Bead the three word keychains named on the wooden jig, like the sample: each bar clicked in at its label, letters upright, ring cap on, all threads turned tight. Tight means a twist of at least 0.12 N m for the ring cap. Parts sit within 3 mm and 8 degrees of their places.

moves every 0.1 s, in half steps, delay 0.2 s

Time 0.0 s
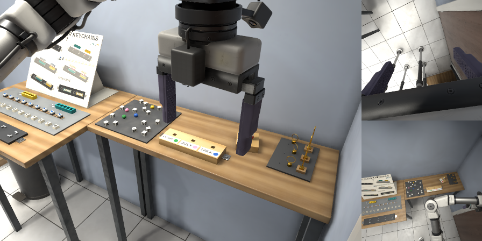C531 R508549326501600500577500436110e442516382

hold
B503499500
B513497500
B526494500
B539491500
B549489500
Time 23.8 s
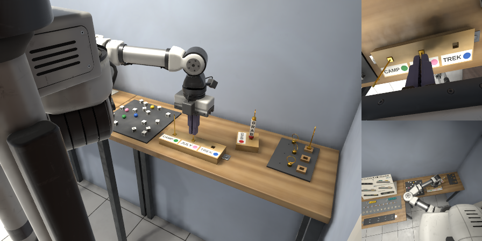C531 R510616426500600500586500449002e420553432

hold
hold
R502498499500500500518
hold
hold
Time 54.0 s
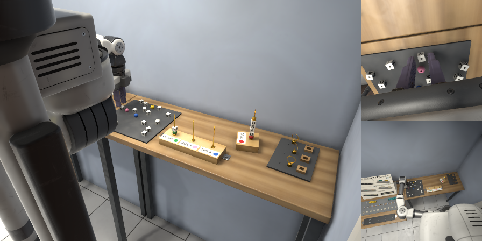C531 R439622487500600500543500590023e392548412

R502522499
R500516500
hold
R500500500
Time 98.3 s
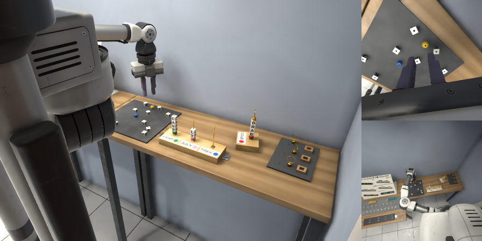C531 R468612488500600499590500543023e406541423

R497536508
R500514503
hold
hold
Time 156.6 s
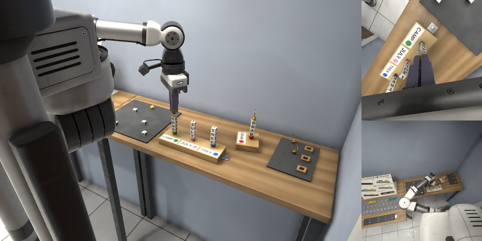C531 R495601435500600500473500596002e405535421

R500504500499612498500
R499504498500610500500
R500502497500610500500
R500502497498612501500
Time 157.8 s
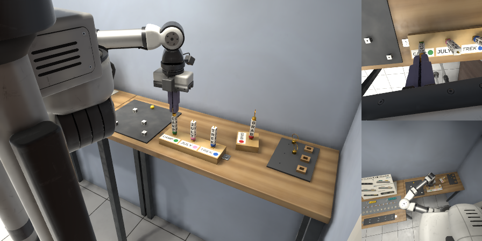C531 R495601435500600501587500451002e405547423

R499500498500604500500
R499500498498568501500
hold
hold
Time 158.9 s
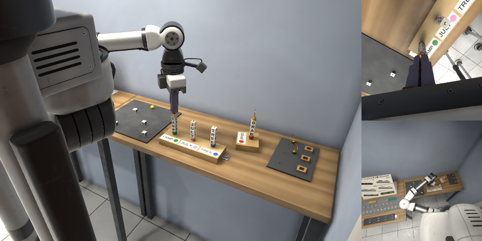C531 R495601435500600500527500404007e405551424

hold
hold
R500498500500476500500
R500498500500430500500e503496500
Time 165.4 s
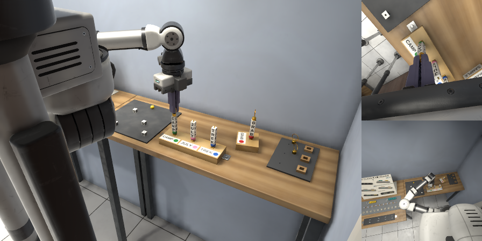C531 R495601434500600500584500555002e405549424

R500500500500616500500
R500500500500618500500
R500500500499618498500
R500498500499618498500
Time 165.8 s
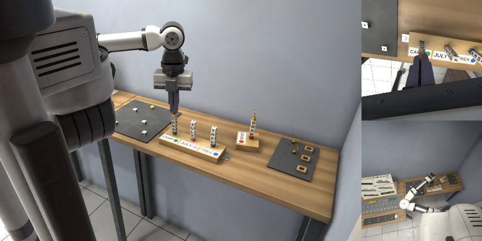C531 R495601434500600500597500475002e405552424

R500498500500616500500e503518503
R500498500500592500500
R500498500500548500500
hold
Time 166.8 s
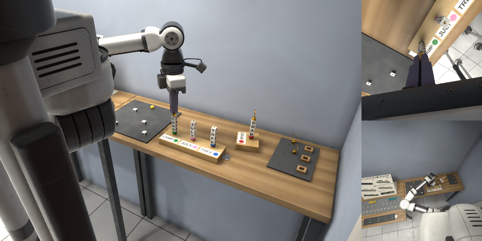C531 R494601435500600500527500404002e405556424

R502496499500500500531
hold
hold
hold
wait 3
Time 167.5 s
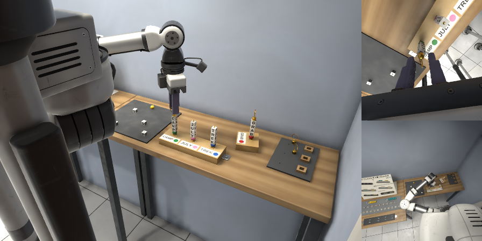C531 R495601434500600501527501404031e406556425

hold
R500502500500476500500
R500502500500432500500
R500500500500396500500
R500498500500384500500
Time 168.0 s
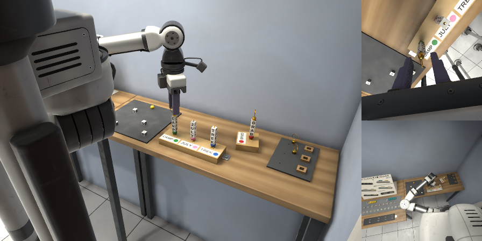C531 R495601434500600500532500405033e406556425

R498500501498382501500
R500500500498384501500e500490500
R500500500500384500500
R499500498500384500500
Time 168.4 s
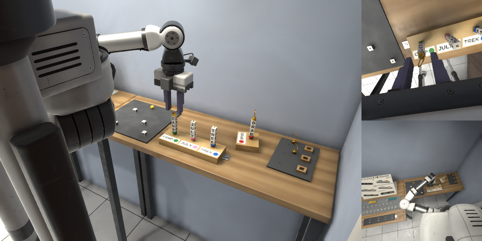C531 R495601435500600500589500455033e405553424

R499500498500382500500
R500500500500382500500
R501500502500382500500
R500500500500384500500e497484497
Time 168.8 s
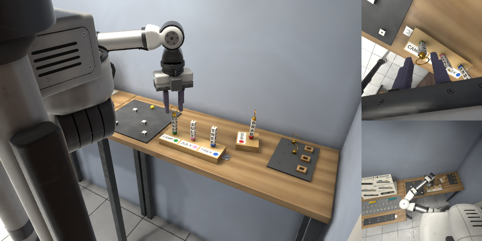C531 R494601434500600500593500536033e405550424

R500500500500384500500
R500500500498384501500
R500500500498382501500
R500500500500382500500e500486497
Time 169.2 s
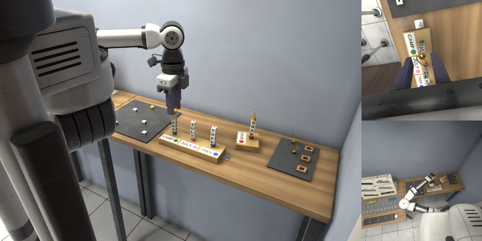C531 R494601434500600500536500593033e405546423

R499500498500384500500
R500500500500384500500
R500500500501384502500
R500500500500382503500
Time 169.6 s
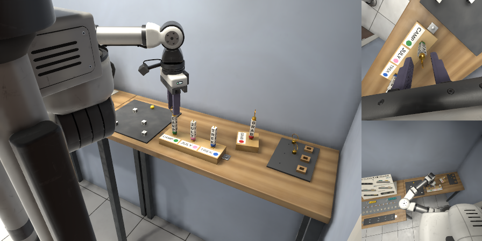C531 R494601434500600500455500589033e405542423

R500500500500382500500
R500500500500384500500
R500500500500384500500
R500498500500382500500e503478495
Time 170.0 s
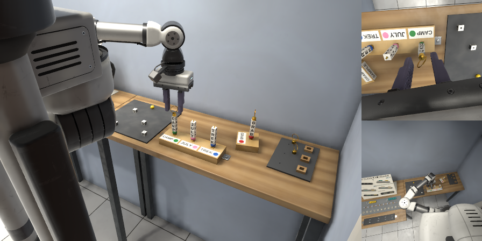C531 R495601435500600500403500526033e405536422

R500498500500382500500
R500500500498384501500
R500500500498384501500
R500500500501384502500
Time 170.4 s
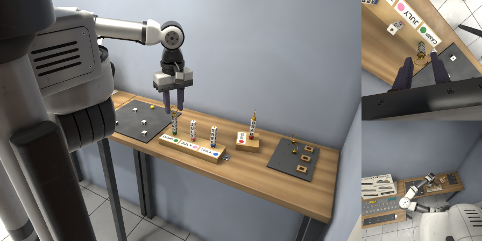C531 R495601434500600500416501446033e406531420

R500500500501408502500
R500500500500452500500
hold
hold
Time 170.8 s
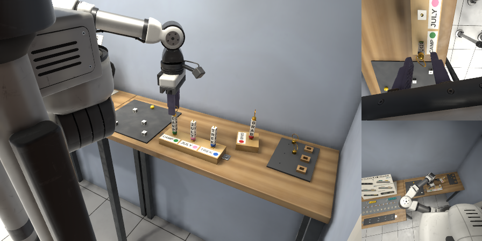C531 R494601434500600501477500403033e408524419

R500500500500500500467
hold
hold
hold
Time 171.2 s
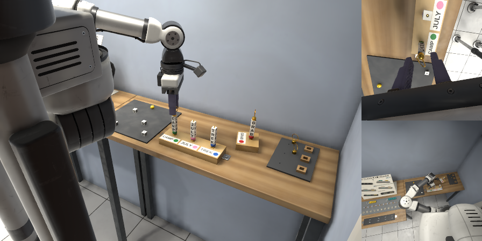C531 R495601434500600500484500401033e407523418

hold
hold
hold
hold
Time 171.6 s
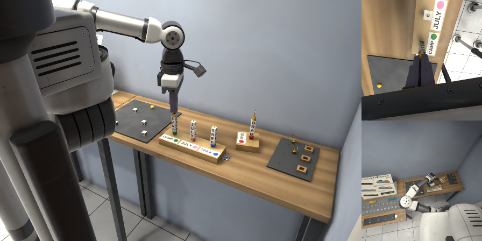C531 R495601435500600501484501401002e407523418

R499500498498526501500
R499500498499570498500e495528507
R499500498499604498500
R500500497500616500500
R500500497500618500500
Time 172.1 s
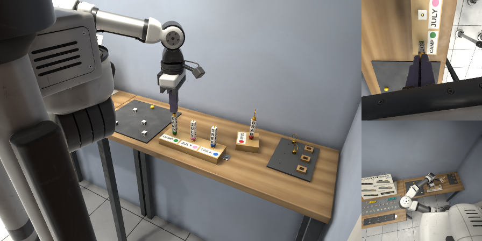C531 R495601435500600501463500407002e407525419

R500500497499618498500e494538508
R499500498497618500500
R499500498497618500500
R500500497499618498500
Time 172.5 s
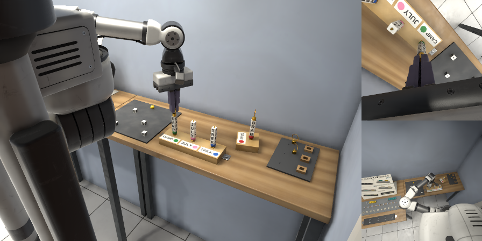C531 R495601435500600501407500464002e406532421

R500500497499616498500
R500500497500616500500
R499500498498618501500
R499500498498618501500e501534507
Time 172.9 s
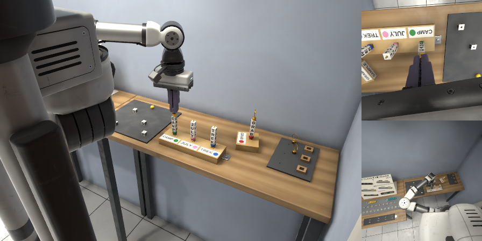C531 R495601435500600501411500545002e405538422

R499500498497618500500
R499500498500618500500
R499500498500618500500
R499500498500618500500
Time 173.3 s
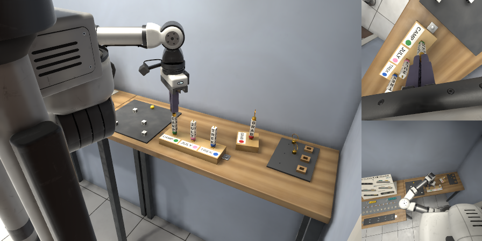C531 R495601435500600500474500596002e405544423

R499500498498616501500
R499500498498616501500
R499500498500618500500
R499500498499618498500
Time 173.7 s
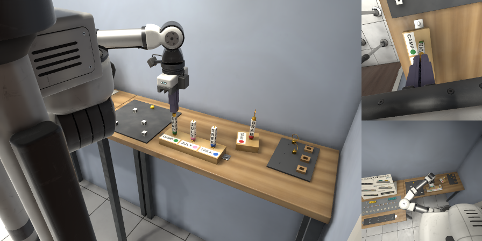C531 R495601435500600501554499584002e405548423

R500498500500616500500
R500498500500616500500
R500498500500618500500
R500498500499618498500
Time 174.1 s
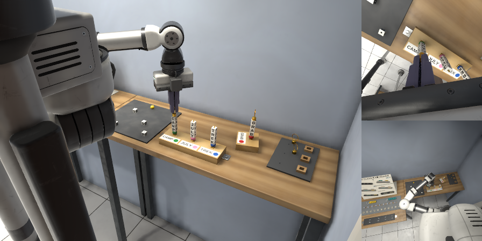C531 R495601435500600501599500516002e405551424

R500498500500616500500
R500498500500616500500e503520503
R500498500500618500500
R500498500499592498500
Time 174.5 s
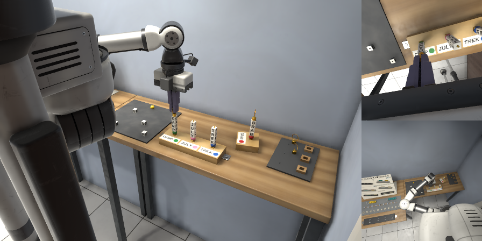C531 R495601435500600500578500438002e405554424

R500498500500548500500
hold
hold
hold
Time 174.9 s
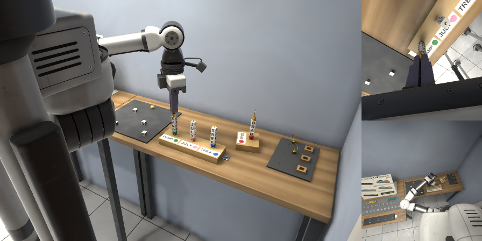C531 R494601435500600500527500404002e406557424

R502498499499500498531
hold
hold
R499500498500500500500
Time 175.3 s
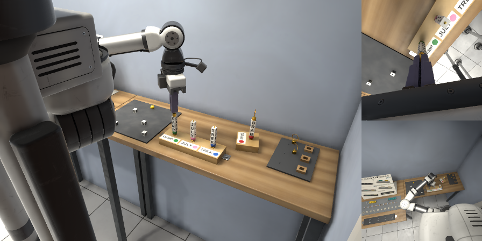C531 R494601435500600500527500404002e406557425

hold
hold
R500500500500492500500
R500500500500454500500
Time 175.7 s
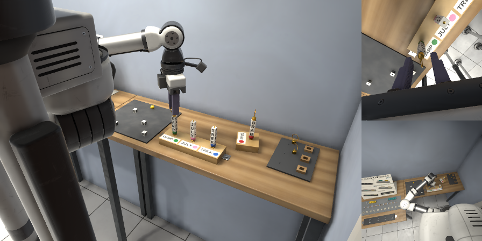C531 R494601434500600500527500404033e406557424

R500500500500412500500
R500500500500388500500
R500498500500382500500
R500500500498382501500
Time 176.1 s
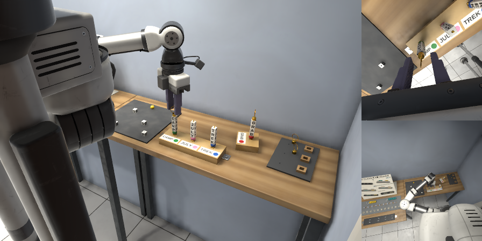C531 R494601434500600500563500422033e405555424

R500500500498384501500e500492500
R500500500498384501500
R500500500500382500500
R500500500501382502500
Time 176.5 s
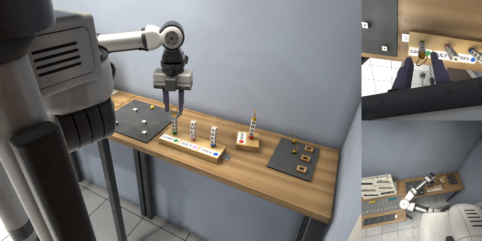C531 R494601434500600500600500495033e405552424

R500500500500384500500
R500500500500384500500
R500500500500382500500
R500500500498382501500
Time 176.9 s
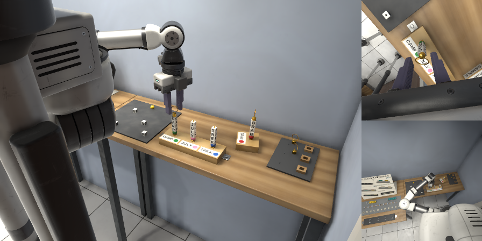C531 R494601434500600500571500571033e405549424

R500500500498384501500e502484499
R500500500500384500500
R500500500500384500500
R500500500500384500500
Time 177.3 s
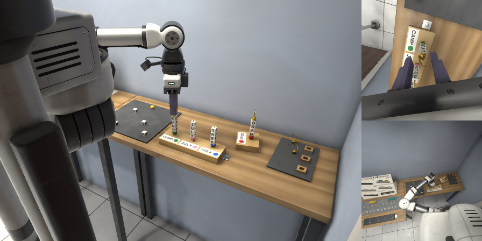C531 R494601434500600500495500600033e405545423

R500500500501382502500
R500500500500382503500e504480499
R500498500500384500500
R500500500500384500500
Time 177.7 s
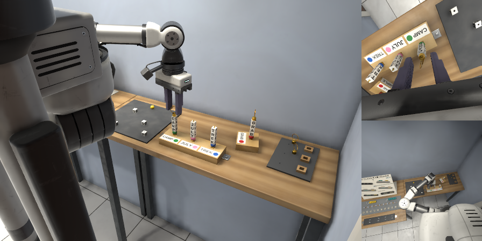C531 R494601434500600500422500563033e405540422

R500500500500382500500
R500500500500382500500
R500500500498384501500
R500500500498384501500e506472495
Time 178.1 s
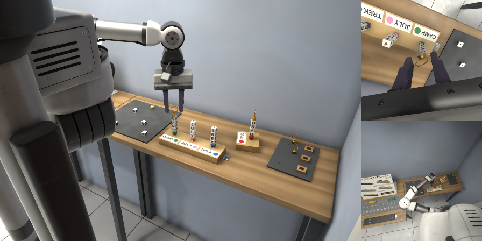C531 R495601434500600500401500485033e405535421

R500500500500382500500
R500500500501382502500
R500498500500392503500
R500498500498430501500e505484496
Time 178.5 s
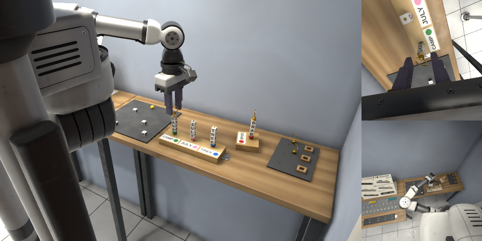C531 R495601434500600500445500416033e406529420

R500500500500472500500
hold
R500500500500500500467
hold
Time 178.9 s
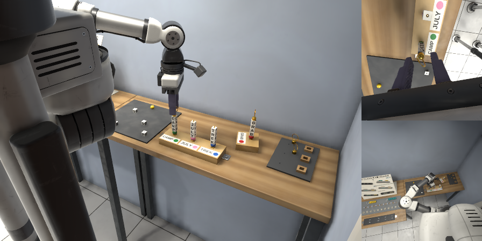C531 R495601434500600500484500401033e407524419

hold
hold
hold
hold
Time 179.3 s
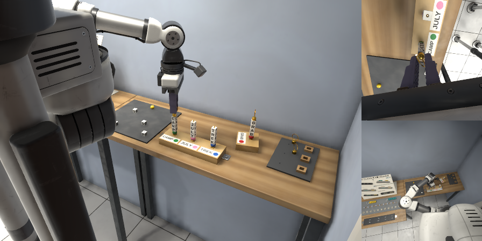C531 R495601435500600500484500401006e407524419

R499500498500508500500
R499500498500542500500
R499500498500580500500
R499500498499602498500
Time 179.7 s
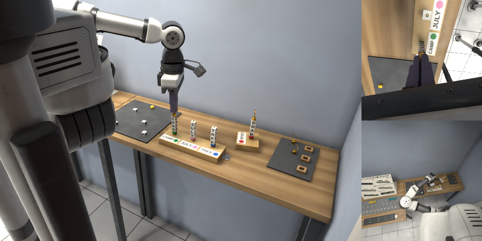C531 R495601435500600501479501402002e407524419

R499500498499606498500
R500500497500606500500
R500500497500606500500e497534508
R500500497497606500500
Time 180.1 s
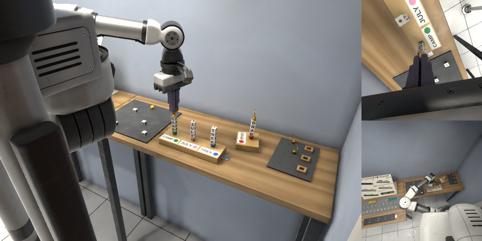C531 R494601435500600501421501439002e406529420

R499500498497606500500
R499500498497608500500
R500500497499608498500
R500500497499606498500
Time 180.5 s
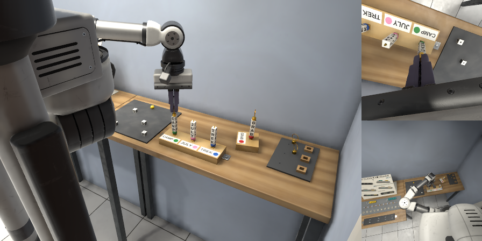C531 R495601435500600501400500509002e405535421

R499500498498606501500
R499500498498606501500
R499500498498608501500
R499500498497608500500
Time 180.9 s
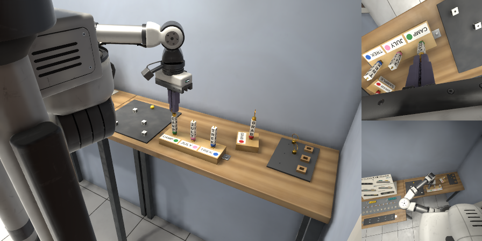C531 R495601435500600501434499575002e405540422

R499500498498602501500
R499500498500578500500
R499500498500554500500
R499500498498540501500
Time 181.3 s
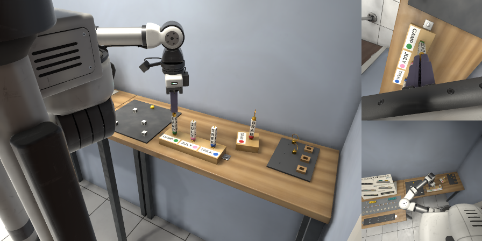C531 R495601435500600501500499600002e405544423

R499500498498536501500
R499500498498536501500e503510503
R499500498498534501500
R499500498498524501500
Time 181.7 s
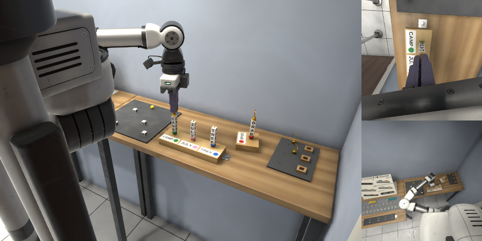C531 R495601435500600500528499596002e405546423

R499500498500514500500
R499500498500510500500
R499500498498510501500
R499500498498510501500
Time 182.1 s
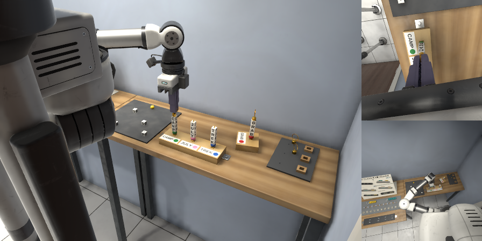C531 R495601435501600501542499591002e405547423

R499500498498508501500
hold
hold
R499500498498502501524
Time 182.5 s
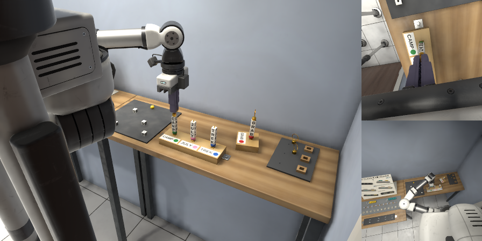C531 R495601435500600500547500588002e405547423

hold
hold
R499500498500500500500
hold
hold
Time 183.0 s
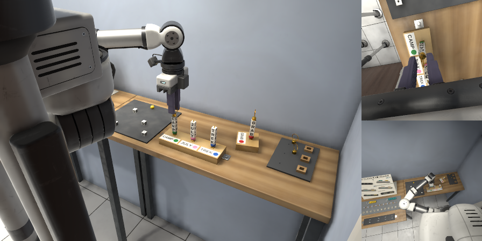C531 R494601434500600500548500588025e405547423

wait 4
R501502502
hold
hold
hold
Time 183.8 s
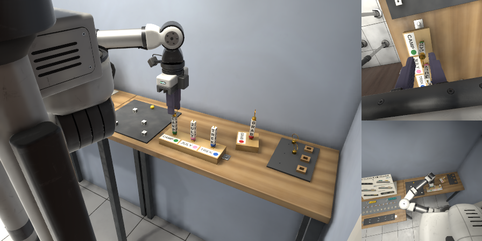C531 R495601435500600500548500588026e405547423

R500466500500502500500
R506436498500506500494
R536430493500516500500
R571448484500524500500
R597474480500528500500
